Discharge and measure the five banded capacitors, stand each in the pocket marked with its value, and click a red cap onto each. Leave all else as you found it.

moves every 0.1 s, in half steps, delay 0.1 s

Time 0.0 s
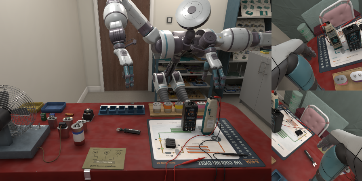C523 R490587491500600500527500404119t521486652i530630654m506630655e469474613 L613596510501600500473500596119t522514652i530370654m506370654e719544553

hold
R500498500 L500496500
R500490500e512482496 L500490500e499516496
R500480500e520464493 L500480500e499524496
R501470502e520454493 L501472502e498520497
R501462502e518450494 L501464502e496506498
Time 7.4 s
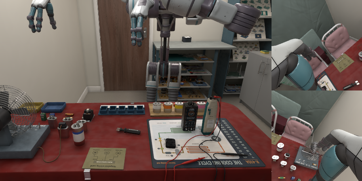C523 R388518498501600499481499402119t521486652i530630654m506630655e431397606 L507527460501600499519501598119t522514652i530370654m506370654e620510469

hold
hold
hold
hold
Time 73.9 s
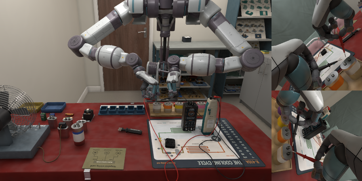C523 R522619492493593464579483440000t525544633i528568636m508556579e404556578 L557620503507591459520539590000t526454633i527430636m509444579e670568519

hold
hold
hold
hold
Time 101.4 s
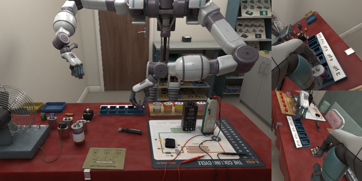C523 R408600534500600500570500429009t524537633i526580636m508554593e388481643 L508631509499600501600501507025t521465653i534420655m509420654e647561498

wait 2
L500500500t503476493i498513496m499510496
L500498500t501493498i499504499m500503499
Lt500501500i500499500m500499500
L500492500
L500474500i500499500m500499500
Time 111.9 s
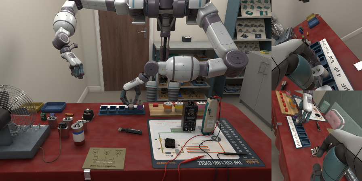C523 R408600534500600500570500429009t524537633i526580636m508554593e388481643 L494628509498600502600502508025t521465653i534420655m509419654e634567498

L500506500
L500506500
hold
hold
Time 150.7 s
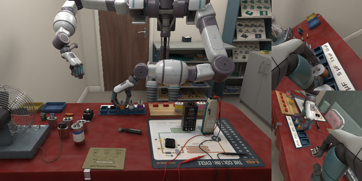C523 R408600534500600500570500429009t524537633i526580636m508554593e388481643 L480632508499600502600501509024t522465653i534420655m509421654e620576502

L497504500
L496502498
L496502501
L496500501
L496498501
L498500501
L500502500
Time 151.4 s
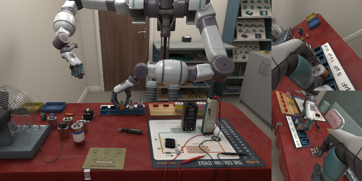C523 R408600534500600500570500429009t524537633i526580636m508554593e388481643 L480632508499600502600501509024t521466653i534421655m509421654e620576502

hold
L498504501
hold
L497506502
L498504501
L500504500
hold
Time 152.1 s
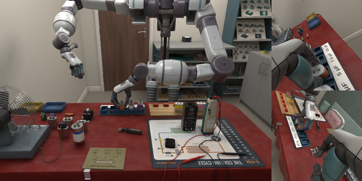C523 R408600534500600500570500429009t524537633i526580636m508554593e388481643 L480632508499600502600501509024t521466653i534421655m509421654e620576502

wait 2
L498504501
L498500504
L498500507
hold
L498498504
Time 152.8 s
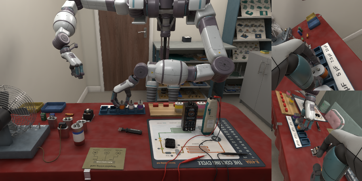C523 R408600534500600500570500429009t524537633i526580636m508554593e388481643 L480632509499600502600501509024t521466653i534421655m509421654e620576502

L500498503
L500502503
L500504500
hold
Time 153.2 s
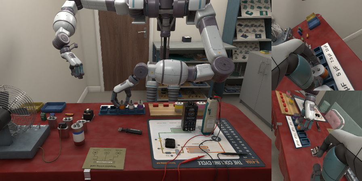C523 R408600534500600500570500429009t524537633i526580636m508554593e388481643 L480632509499600502600501509024t521466653i534421655m509421654e620576502

L500506503
L500504503
L502502506
L501502502
hold
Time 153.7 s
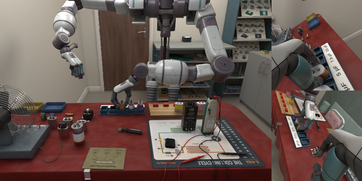C523 R408600534500600500570500429009t524537633i526580636m508554593e388481643 L480632509499600502600501509024t521466653i534421655m509420654e620576502

L500504500
hold
L501506502
hold
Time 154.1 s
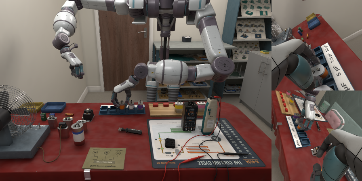C523 R408600534500600500570500429009t524537633i526580636m508554593e388481643 L480632509498600502600501509024t521466653i534421655m509420654e620576502

L504502505
L505502506
L506502505
L505500504
L501500502
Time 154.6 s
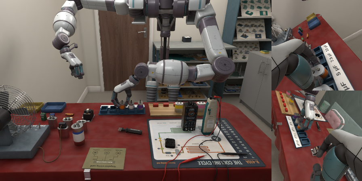C523 R408600534500600500570500429009t524537633i526580636m508554593e388481643 L481632509498600502600502509024t521465653i534420655m509420654e621577503

L498502501
L498504501
hold
L501506502
L502504503
L506502501
L506502501
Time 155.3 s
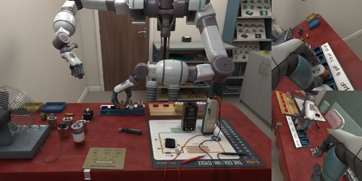C523 R408600534500600500570500429009t524537633i526580636m508554593e388481643 L480632509499600502600501509024t521466653i534421655m509420654e621577503

L506500501
L506498501
L502500499
L500502497
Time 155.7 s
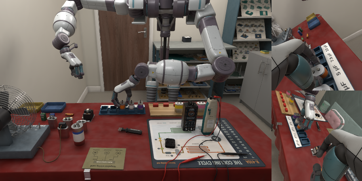C523 R408600534500600500570500429009t524537633i526580636m508554593e388481643 L481631509498600502600501509024t521465653i534420655m509420654e621577503

L499504498
L500506500
L500508500
L503506498
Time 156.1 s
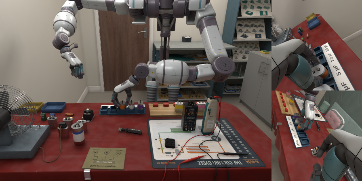C523 R408600534500600500570500429009t524537633i526580636m508554593e388481643 L481632509498600502600501509024t521466653i534421655m509421654e621576503

L503504498
L504502495
hold
L501500494
hold
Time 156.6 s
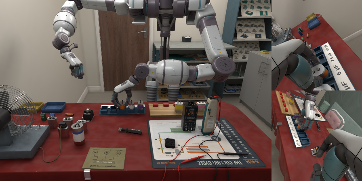C523 R408600534500600500570500429009t524537633i526580636m508554593e388481643 L481632508498600502600501509024t521466653i534420655m509420654e621576502

L500502497
L502504499
hold
hold
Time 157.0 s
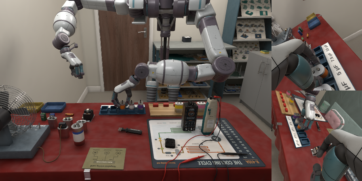C523 R408600534500600500570500429009t524537633i526580636m508554593e388481643 L481632508498600502600501509024t521466653i534420655m509420654e621576502

L502502499t502482495i498511497m499508497
Lt500501500i500501500m500501500
L500502497i500499500m500499500
L500498497
L503480498t500501500i500499500m500499500
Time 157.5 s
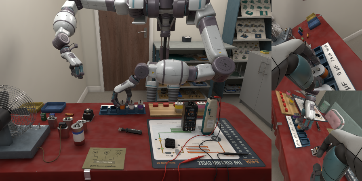C523 R408600534500600500570500429009t524537633i526580636m508554593e388481643 L481631508499600502600501509028t521467653i534419655m509419655e621576502

L506458498500498500500
L522438499500492500500t500504499i500496499m500496499
L546440498500484500500t500503500i499495499
L582458496500472500500t500501500i500497500m500497500
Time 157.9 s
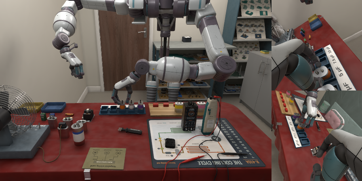C523 R408600534500600500570500429009t524537633i526580636m508554593e388481643 L483624508499600502599501511031t521469653i534417655m509417655e623575501

L611484495500462500500
L628500494500456497500i500501500e619510556
L631502495500454497500t500499500e617504560
L630502493500454497500e615498564
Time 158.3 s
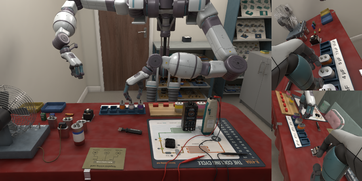C523 R408600534500600500570500429009t524537633i526580636m508554593e388481643 L502619507498600502594501534035t521470653i534414655m509414655e642576509

L628504494500454497500e613494571
L630502493498454497500e607486570
L630502493498454497500e603478571
L631504495500456497500e600472570
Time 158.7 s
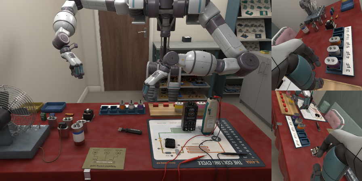C523 R408600534500600500570500429009t524537633i526580636m508554593e388481643 L528618505498600501578501562034t521469653i534415655m509414655e665574522

L630502493500454497500e596462568
L630504493499454496500
L630504493499454496500
L631504495500454497500
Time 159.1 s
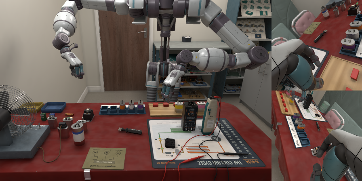C523 R408600534500600500570500429009t524537633i526580636m508554593e388481643 L554619504498600501555500584034t521469653i534415655m509414655e686567536

L631502495500454497500e579430556
L630502493499456496500e572424546
L626502491499456496500e566422541
L613504491500460497500e554428535
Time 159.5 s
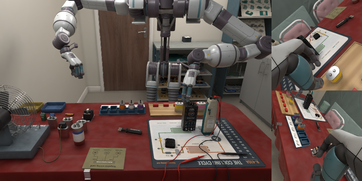C523 R408600534500600500570500429009t524537633i526580636m508554593e388481643 L580619502499600500526500596034t521469653i534415655m509414655e702553548

L596502491500466497500e542436526
L572506496500474497500
L550506500499482498500
L526506501
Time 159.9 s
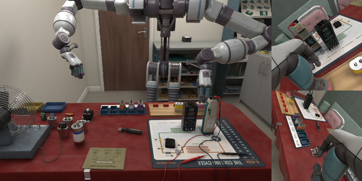C523 R408600534500600500570500429009t524537633i526580636m508554593e388481643 L600619501499600500502500600034t521469653i534415655m509414655e711539554

hold
L502502499500500497500
hold
hold
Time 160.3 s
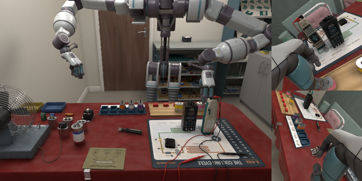C523 R408600534500600500570500429009t524537633i526580636m508554593e388481643 L603620501500600500499500600034t521469653i534415655m509414655e713537555

L499512516500498500500t500504500i500496500m500497500
L499524528t500505500i500495500m500496500
L498538534500498500500
L498544527500498500500
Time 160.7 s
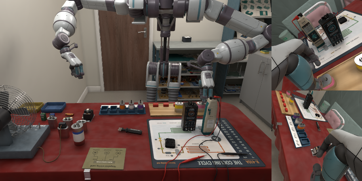C523 R408600534500600500570500429009t524537633i526580636m508554593e388481643 L603622504500600500498500600040t521472653i534411655m509412655e712539556

L498546517
L500536507
L501520502
hold
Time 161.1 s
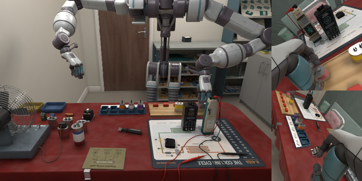C523 R408600534500600500570500429009t524537633i526580636m508554593e388481643 L603631507500600500497500600044t521474653i534410655m509410655e711544559

hold
L500500500
hold
Lt500495500i500504500m500504500
Lt500494500i500505500m500505500
Li500505500m500505500
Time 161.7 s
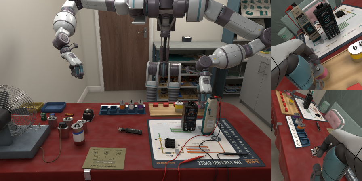C523 R408600534500600500570500429009t524537633i526580636m508554593e388481643 L603631507500600500497500600042t521473653i534411655m509411655e711544559

Lt500496500i500506500m500505500
Lt500496500i500506500m500505500
Li500506500m500505500
Lt500501500i500501500m500501500
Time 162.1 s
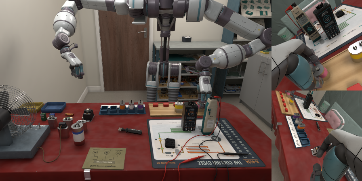C523 R408600534500600500570500429009t524537633i526580636m508554593e388481643 L603631507500600500497500600029t521468653i534418655m509418655e711544559

Lt501488497i499506498m499506498
Lt503474492i498512496m499511495
Lt504465488i498517494m499516493
L500490493
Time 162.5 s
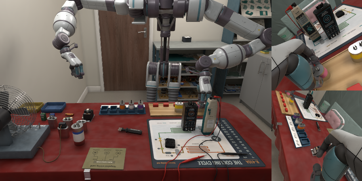C523 R408600534500600500570500429009t524537633i526580636m508554593e388481643 L603631507500600500497500600026t521466653i533420655m509420654e711544559

L500472477t504466488i498518494m499516493
L500446457
L500424440e506466468
L482418436500506500500e497478460
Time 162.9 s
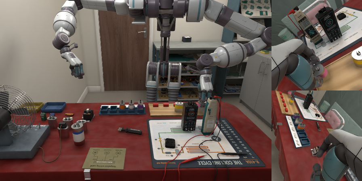C523 R408600534500600500570500429009t524537633i526580636m508554593e388481643 L603626503500600500497500600025t521466653i534420654m509420654e711542557

L449424446500516500500e481508454
L412448469500528500500e460548453
L382472493500538500500e443574450
L367494512500544500500e430588450
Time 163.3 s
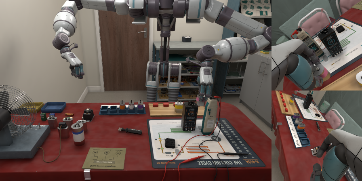C523 R408600534500600500570500429009t524537633i526580636m508554593e388481643 L594612493501600500507500600025t521465653i534420654m509420654e708543548

L363498517498546501500e420586447
L363500517498546501500e415578444
L363498517500546503500e408568441
L362498516501546502500e404560439
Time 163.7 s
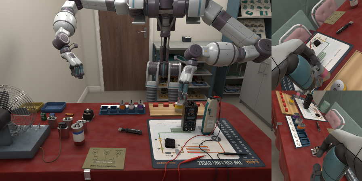C523 R408600534500600500570500429009t524537633i526580636m508554593e388481643 L567611496501600500538500593025t521465653i534420654m509420654e692560537

L363500517501546502500e400552437
L363500517501546502500e396542435
L363500517501546502500e394534435
L362498516500544503500e391524434
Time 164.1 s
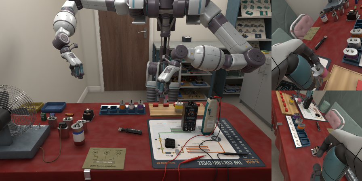C523 R408600534500600500570500429009t524537633i526580636m508554593e388481643 L540611499502600500565499576025t521465653i534420654m509420654e671572524

L363498517500544503500
L365498516501544502500
L365498516502546503500
L365500516502546503500e382494443
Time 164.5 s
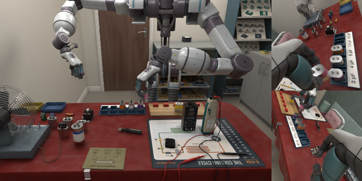C523 R408600534500600500570500429009t524537633i526580636m508554593e388481643 L512611502502600499586499552025t521465653i534420654m509420654e647576511

L365500516501544502500e379488445
L364500515501544502500e374482452
L364502515502544503500e374478462
L385520513501538504500e395484476
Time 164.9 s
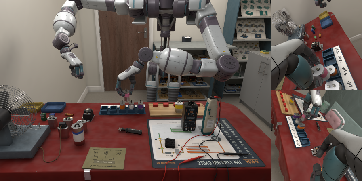C523 R408600534500600500570500429009t524537633i526580636m508554593e388481643 L488611505502600499597499526025t521465653i534420654m509420654e622574500

L420550510500526503500
L459570506501514502500
L487562502
L502542499
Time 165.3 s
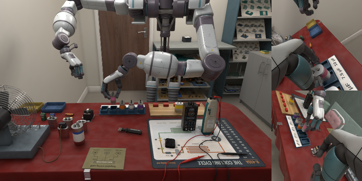C523 R408600534500600500570500429009t524537633i526580636m508554593e388481643 L466619508502600499600498501025t521465653i534420654m509420654e604572497

L504522499
hold
hold
L500500500
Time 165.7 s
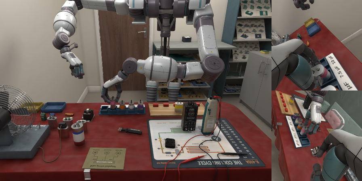C523 R408600534500600500570500429009t524537633i526580636m508554593e388481643 L466624508501600500600499501025t521466653i534420654m509420654e605574499

hold
L502504499501496502500
L504508499500492503500
L504512499500492503500
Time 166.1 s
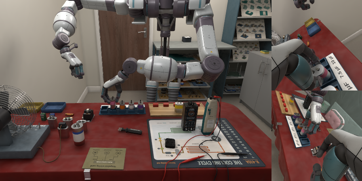C523 R408600534500600500570500429009t524537633i526580636m508554593e388481643 L466625508500600500600500502025t521465653i534420654m509420654e605575500

L503510500
L502510499500498500500
L500512500
L500514500
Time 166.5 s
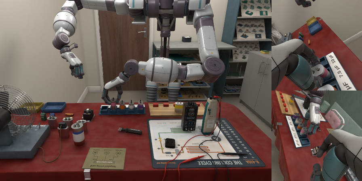C523 R408600534500600500570500429009t524537633i526580636m508554593e388481643 L467627508499600500600501506025t521465653i534420654m509420654e607577502

L500514500
L500512500
L500512500
L500512500
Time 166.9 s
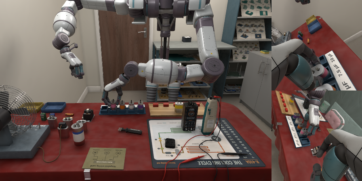C523 R408600534500600500570500429009t524537633i526580636m508554593e388481643 L467630508499600500600501506025t521465653i534420654m509420654e607578503

L502512499
L502512499
L502512499
L500498500
